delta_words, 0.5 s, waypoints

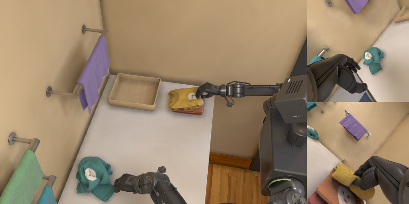R 231 1235 1140, -68 72 10, -72 -69 11, 0, tips 10 30 104, 18 41 105, 3 43 107, -11 40 103, -24 40 92. L -93 1118 567, -12 99 6, 89 14 -44, 40, tips 13 -13 105, 18 -65 106, 3 -66 106, -11 -66 102, -23 -68 92. Base. Camera 2121, 0 75 67, 100 0 0

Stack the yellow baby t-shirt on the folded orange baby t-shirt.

R right 15 down 10 near 3 tipright 2t507534482i498481489m502488493r500499499l500500500 L right 0 tipaway 0 open 1t500500500i500500500m500500500r500501500l500500500 B500500500
